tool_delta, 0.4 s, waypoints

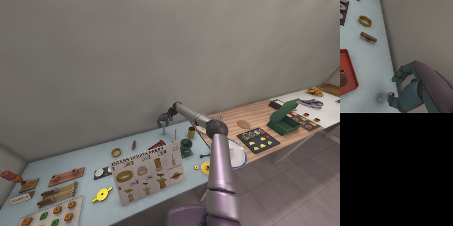R -55 691 673, 0 100 0, -97 0 25, 31, tips 15 24 124, 24 70 125, 7 70 125, -10 40 66, -21 39 60. Base. Camera 825, 0 64 77, 100 0 0

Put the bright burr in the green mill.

R480501512500499505499t500501500i500500500m500501499r500500499l500500499 B500500500
